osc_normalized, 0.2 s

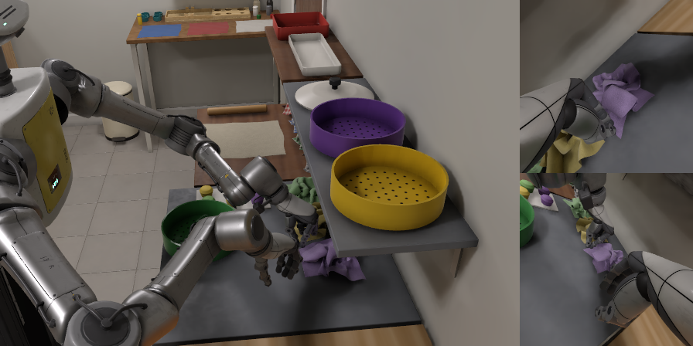R 611 -181 103, 0 0 -100, 77 64 0, 30, tips 15 28 134, 25 74 135, 6 74 135, -11 74 131. L 702 9 30, 0 0 -100, -98 19 0, 0, tips 17 -41 135, 19 -54 135, 7 -47 79, -11 -44 71. Base. Camera 524 -1027 919, 6 84 -54, 100 -9 -3

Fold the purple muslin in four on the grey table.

[0.000, 0.000, 0.000, 0.000, 0.000, 0.000, 0.43, 0.000, 0.000, 0.000, 0.000, 0.000, 0.000, 0.000, 0.000, 0.000, 0.000, 0.000, 0.000, 0.002, -0.010, -0.056, 0.000, 0.000, 0.000, 1.00, -0.007, 0.030, -0.001, -0.004, -0.030, 0.006, 0.000, 0.000, 0.000, 0.000, 0.000, 0.000, 0.000, 0.000, 0.000]
